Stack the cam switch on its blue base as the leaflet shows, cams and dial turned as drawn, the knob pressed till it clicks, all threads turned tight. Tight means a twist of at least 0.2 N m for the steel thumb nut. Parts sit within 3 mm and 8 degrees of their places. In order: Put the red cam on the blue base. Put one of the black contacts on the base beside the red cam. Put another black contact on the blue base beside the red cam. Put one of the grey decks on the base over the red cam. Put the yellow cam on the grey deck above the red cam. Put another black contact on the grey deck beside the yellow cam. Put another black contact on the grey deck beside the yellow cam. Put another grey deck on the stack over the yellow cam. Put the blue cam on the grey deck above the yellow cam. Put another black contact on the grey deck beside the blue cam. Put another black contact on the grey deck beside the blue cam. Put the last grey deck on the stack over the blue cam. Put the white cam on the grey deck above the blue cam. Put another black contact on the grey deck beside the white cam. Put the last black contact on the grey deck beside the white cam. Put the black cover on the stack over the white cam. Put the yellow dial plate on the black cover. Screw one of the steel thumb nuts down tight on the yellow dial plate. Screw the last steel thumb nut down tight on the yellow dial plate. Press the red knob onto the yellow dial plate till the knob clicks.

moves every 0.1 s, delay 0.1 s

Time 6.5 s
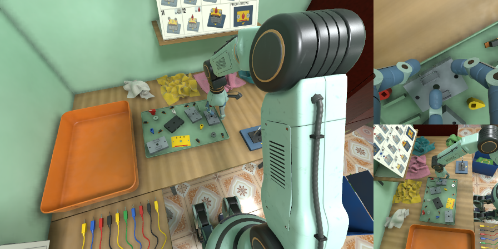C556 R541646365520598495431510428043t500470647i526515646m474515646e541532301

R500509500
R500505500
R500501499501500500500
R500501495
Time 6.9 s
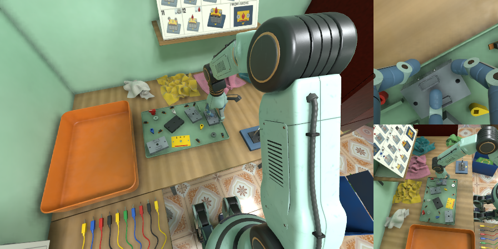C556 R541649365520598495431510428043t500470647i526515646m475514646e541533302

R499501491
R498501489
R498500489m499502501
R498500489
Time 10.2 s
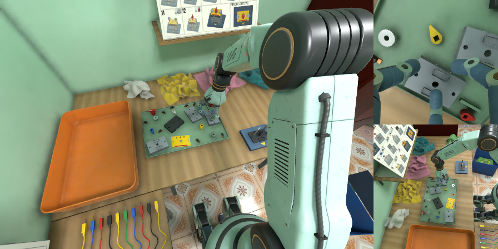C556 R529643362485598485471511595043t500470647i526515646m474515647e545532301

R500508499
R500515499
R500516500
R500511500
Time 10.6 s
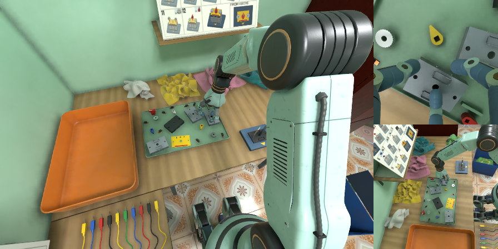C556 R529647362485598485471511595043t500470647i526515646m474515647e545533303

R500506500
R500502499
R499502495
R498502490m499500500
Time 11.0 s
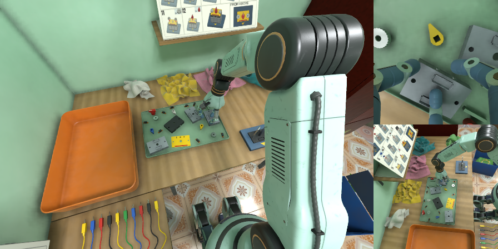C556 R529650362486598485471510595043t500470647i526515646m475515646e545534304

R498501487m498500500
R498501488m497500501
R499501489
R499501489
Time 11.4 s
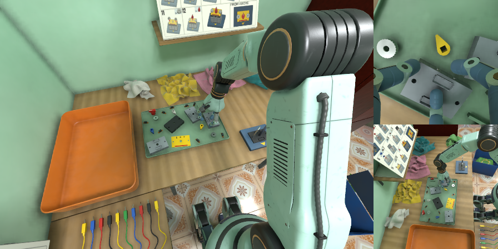C556 R528650357486598485471510595043t500470647i526515646m475515646e544532301

R499501493m497499501
R500500497
R500493499
R500485500
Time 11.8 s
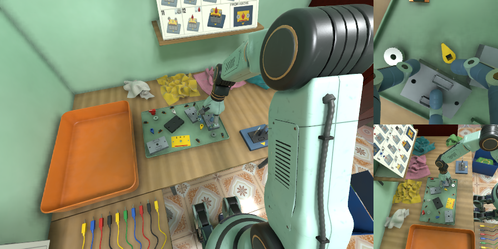C556 R528649354486598485471510595043t500470647i526515646m474515646e544530300

R500480501m500501500
R500481500m501501500
R500489500
R500496500
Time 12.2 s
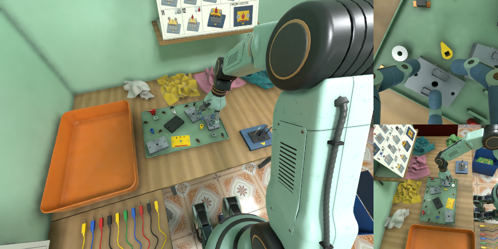C556 R528642354485598485471510595044t500470647i526515646m473515647e545527296

hold
hold
R503501508502496498500t500505500i496498500m505497500
R506502517504493496500
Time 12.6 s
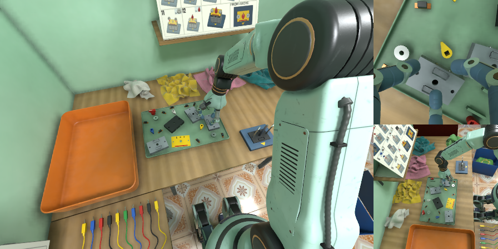C556 R528641355486598485470510595044t500470647i526515646m474515647e545527296

R508503527505489494500t500506500i496497500m505497500
R512504536507485491500t500502499i498499499m502499499
R514505544508482489500t500505498i494496498m507496497
R515505548508479488500t500502499i498499499m503498499
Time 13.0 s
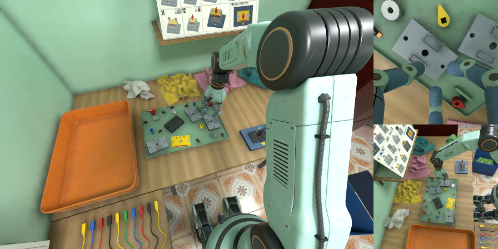C556 R533643368499600492453506588032t500476646i521512646m479512646e544531301

R514505546507480488500t500505499i494496498m507496498
R513505540506483489500t500508497i491495496m510494496
R510503529505488491500t500497501i503502501m498501501
R507502520503492494500t500495502i505503503m494504503
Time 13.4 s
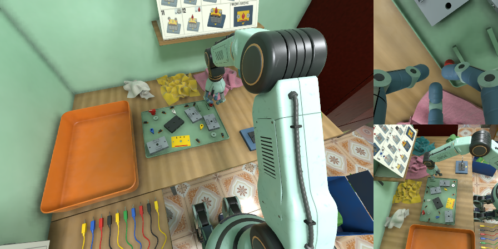C556 R539644387516599503432509573014t500483644i513508643m488507643e541541309

R503501510502496497500
hold
R500500500
Rm499500500
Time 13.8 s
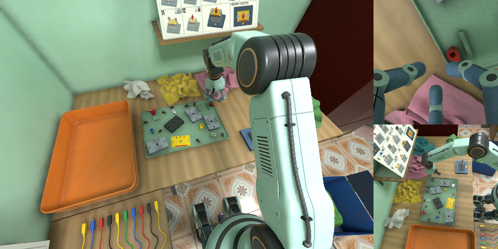C556 R541645391520598506429510570029t500477646i520511647m481511647e540544311

R500501500
R500507499
R500514497
R500515498
R500511500
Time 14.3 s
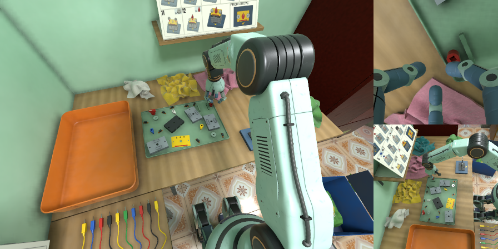C556 R541648390520598506429510570029t500477646i520511647m480511647e540545312

R500507500
R500503499
R499502497
R499501495i503501501
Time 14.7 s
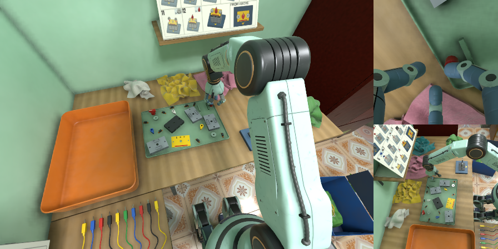C556 R541651390520598506429510570028t500477646i518510646m480511647e540546313

R500501492
R501501490i505502502
R502501488
R503501487i505502502
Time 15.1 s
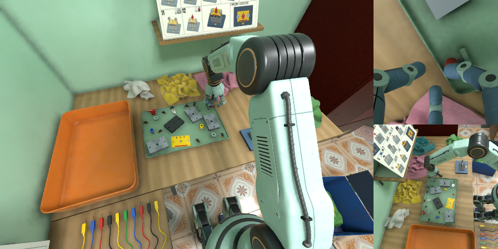C556 R540651387520598506429510570028t500477646i517511645m480511647e540544311

R503501488i506502503
R502501488i507501503
R502501488i507501503
R502501488
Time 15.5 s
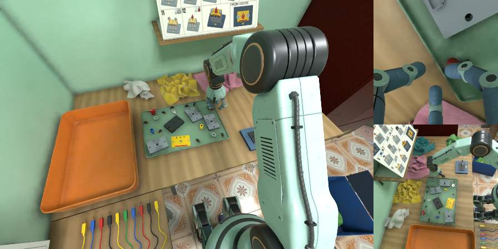C556 R541651382519598506429510570028t500477646i518512646m480511647e541540308

R499502489i507501502
R497502491
R497502495499499499500
R498501498i507502503
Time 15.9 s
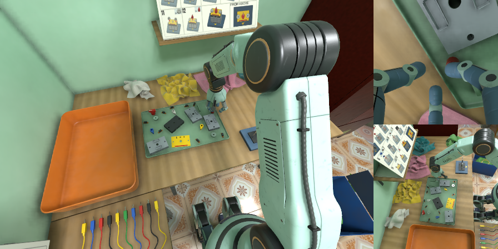C556 R541651378520598506429510570029t500477646i519511646m480511647e541537306

R498495499499500502500i507502503
R497490500499501504500
R494490500498500508500i501501500
R491494500496500512500i496499498
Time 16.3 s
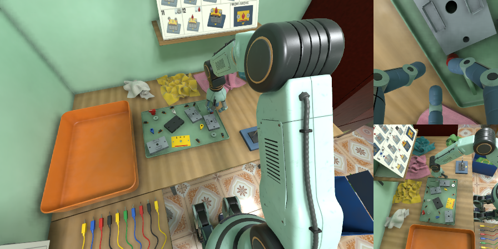C556 R540649377517598505429509570033t500477646i525512649m480511647e541536305

R492497500496500512500i495499498
R494498500497500509500
R497498500499500505500
R499500500
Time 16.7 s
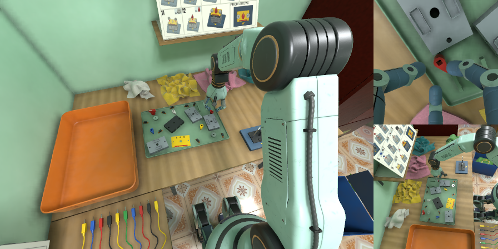C556 R536647377502600500428501569030t500477646i521512647m480511647e544536305

hold
R500500500
R500501500
R499508499
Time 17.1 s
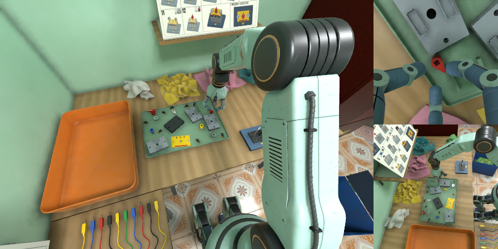C556 R536647377500600500428500569030t500477646i520511647m480511647e544536305

R498515498
R498517498
R499515499
R500508500
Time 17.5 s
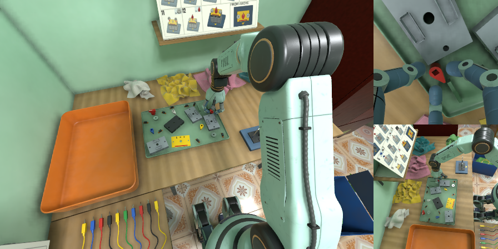C556 R535653376500600500428500569030t500477646i520511647m480511647e543538307

hold
hold
R500501499t500505500i495497500m505497500
hold
R500500500t500505500i495497500m505497500
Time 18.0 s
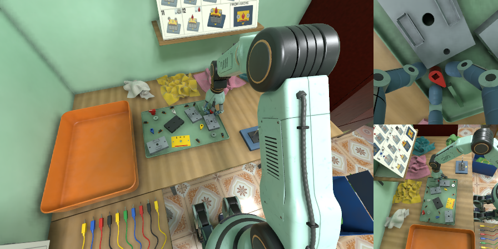C556 R535654376500600500428500569025t500480646i518510647m482510647e543539308

Rt500505500i495497500m505497500
Rt500505500i495497500m505497500
Rt500502500i499499499m505497499
Rt500501499i496498498m503499498
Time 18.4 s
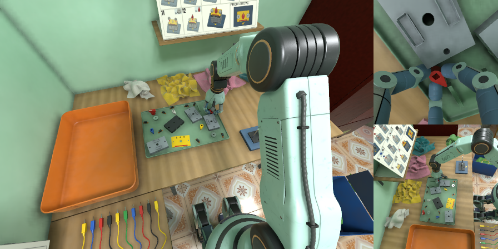C556 R535654376500600500428500569016t500484647i514508648m486508648e543539308

hold
Rm501499499
hold
hold
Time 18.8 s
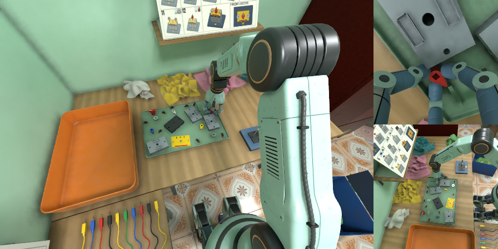C556 R535654376500600500428500569016t500484647i514508647m486507647e543539308

R500491500
R501482499500501500500
R506477495500506500500
R514475490500513500500
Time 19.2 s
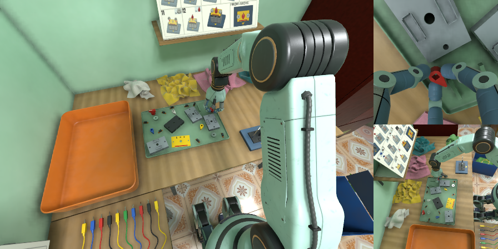C556 R536649376500600500429500571016t500484647i514508647m486507647e544537306

R526476482500525500500
R536479473500536500500
R542479468500542500500
R546477466500546500500
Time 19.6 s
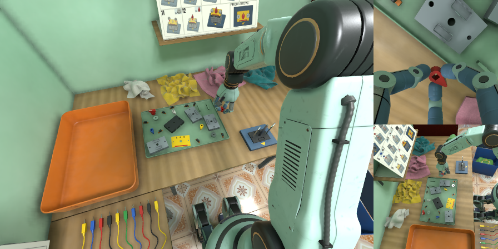C556 R548639366500600501466499594016t500484647i514508647m486507647e548528297

R547477466500546500500
R547477465499547501500
R547478465499547501500
R545479467499545500500
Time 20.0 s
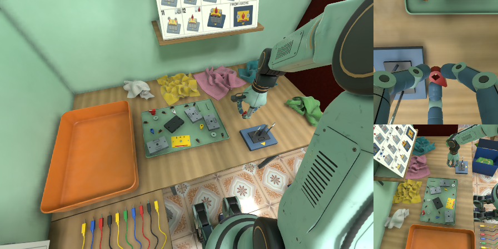C556 R569629351498600502535499594016t500484647i514508647m486507647e555517282

R540481470499540500500
R533485475499533500500i498498498m503500498
R523495483499523500500
R513505491499513500500
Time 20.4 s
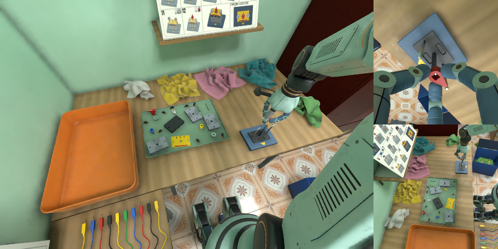C556 R585622338498600503580500560016t500484647i514507647m487507647e557512271

R506506496
R502502499499501499500i497499499m501499500
hold
hold
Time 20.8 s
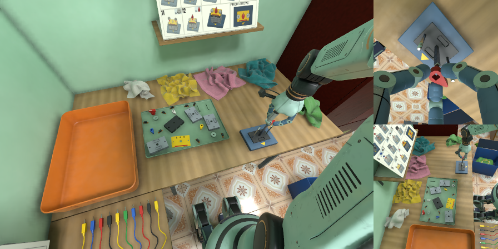C556 R588623337499600502584500554016t500484647i515507647m487508646e557512271

R500505501499501501500
R500509502498502501500
R500509502
R500508501
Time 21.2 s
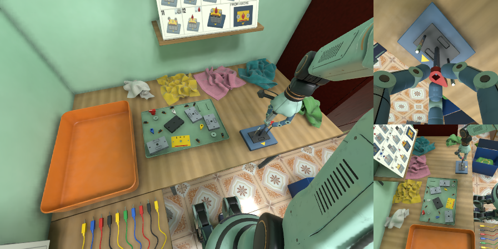C556 R588626337498600500585502552016t500484647i515508647m486508647e558513273

R500507500
R500506500
R500504500
Rt500502499
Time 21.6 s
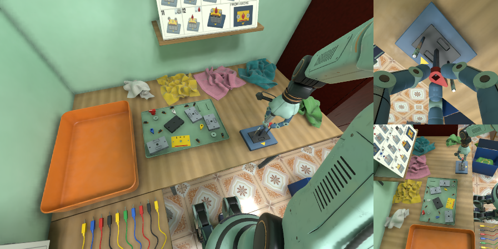C556 R588629337498600500585502552016t500484646i514508647m486508647e559514275

hold
hold
R500503500500496500500i497499499
R500508500500492500500m502498499
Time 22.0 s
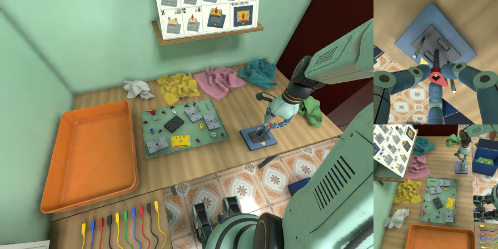C556 R588629337498600500585502553016t500484646i514508647m486508647e559514275

R500513500500493500500
R501518500500496500500
R501524500500498500500
R500528500
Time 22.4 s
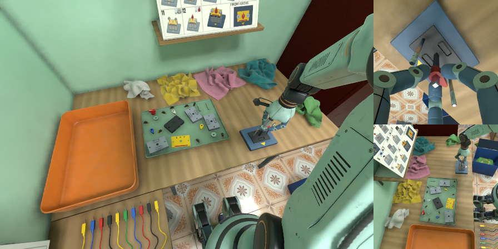C556 R588636337498600500580502560016t500484646i514508647m486507647e560516278

R500528499500501500500
R500524499500503500500
R500517500500506500500
R500511500501508500500
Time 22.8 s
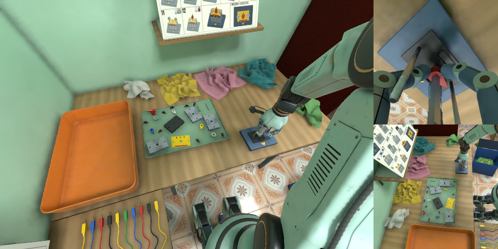C556 R588647337498600499581502558015t500484646i514508647m486507647e563520285

R500505499501506500500m503500499
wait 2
Ri498499500m501500500
Rt500501500i499500500
Rt500499500i501501500m499501500
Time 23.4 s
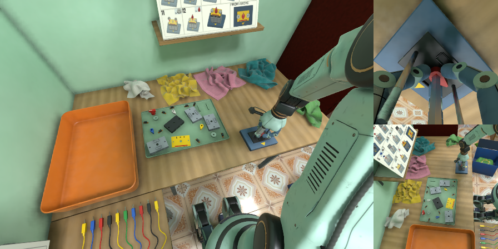C556 R588649337498600500585502552015t500484646i514508647m487507646e564521286

Rt500496500i503502500m497502500
Rt500494500i505503500m495503500
Ri506504500m493504500
Rt500497500i506504500m493504500
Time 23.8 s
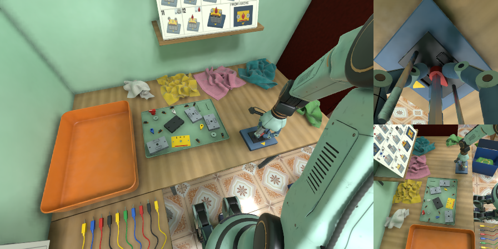C556 R588649337498600500585502552023t500479646i517509646m484509646e564521286

Ri502502500
R500499501500499500500t500499500m496503501
R500492501500494500500
R500482500500490500500i499499500m500500501
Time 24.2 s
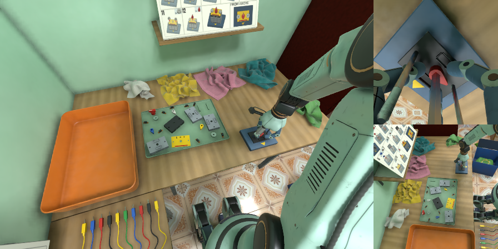C556 R588648337498600500584502554032t500477646i521512646m478513646e563521286

R500467500500493500500m502499500
R498454500499497500500
R489453500499494501500
R476461499500489501500t500503500i497499500m504498500
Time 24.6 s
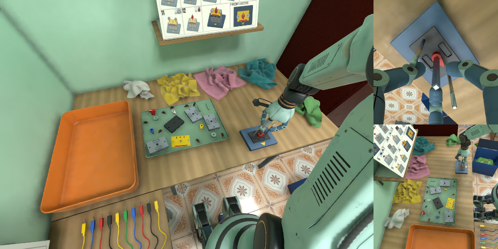C556 R587632337498600500578502562030t500477646i520511646m479512647e560516278

R459478499499482501500t500503499i496498499m504497499
R445496499499476501500t500503500i498499500m502498500
R441510499499473502500t500503499i496497498m504497498
R441517498499473503500t500499500i501500500m500501500
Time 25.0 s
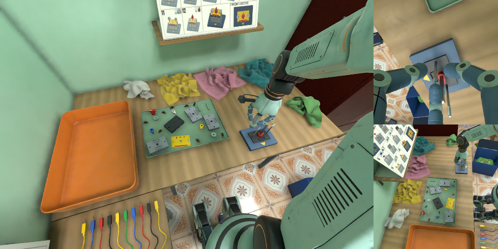C556 R567625337498600498556503582023t500480646i517510646m483510646e554512270

R443522498500474503500t500503499i495497498m505498498
R443525498500474503500t500499501i501501501m499501501
R444525498500475503500t500503499i496498499m503498499
R444526497500475503500t500499501i503502502m497501502
